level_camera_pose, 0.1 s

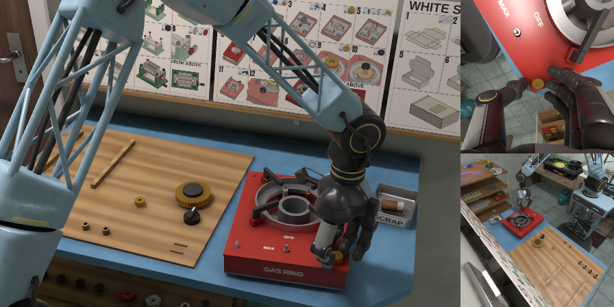R 205 769 838, 0 100 -1, 66 1 75, 33, tips 0 -29 176, 30 27 178, 0 27 178, -30 27 178. Camera 857, 0 55 84, 100 0 0
R551692459500600499566501575033t500500500i500500500m500500500r500500500

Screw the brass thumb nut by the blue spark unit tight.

R551692459500600499526501597033m500501500
